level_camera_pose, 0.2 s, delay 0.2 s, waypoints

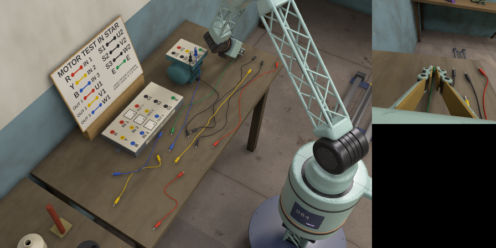R 266 1446 1621, 42 69 58, 81 0 -59, 9. Base. Camera 2281, 0 78 62, 100 1 0
R566862655542569558581500441009 B500500500

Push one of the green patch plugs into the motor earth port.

R559846650534580550583500444000
